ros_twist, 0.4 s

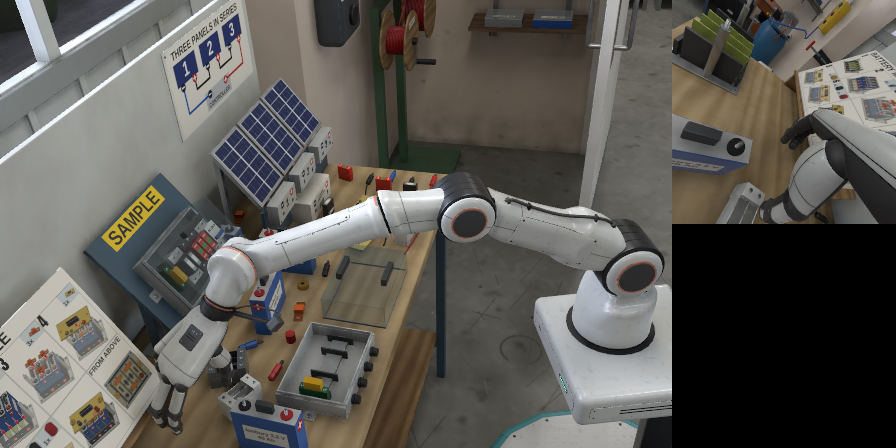R 895 113 85, 13 -13 -98, 71 71 0, 109, tips 21 1 177, 33 132 178, 9 132 178, -14 57 94, -31 55 84. Base. Camera 589 1007 1102, 1 -81 -58, -99 5 -9

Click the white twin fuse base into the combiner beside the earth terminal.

twist: {linear: {x: -0.082, y: -0.064, z: 0.001}, angular: {x: -0.02, y: 0.00, z: -0.02}}
gripper: {position: 0.109}
thumb: {thumb_x: 0.000, thumb_y: 0.000, thumb_z: 0.000}
index: {index_x: 0.000, index_y: 0.000, index_z: 0.000}
middle: {middle_x: 0.000, middle_y: 0.000, middle_z: 0.000}
ring: {ring_x: 0.000, ring_y: 0.000, ring_z: 0.000}
little: {little_x: 0.000, little_y: 0.000, little_z: 0.000}
cmd_vel: {linear: {x: 0.000, y: 0.000}, angular: {z: 0.000}}
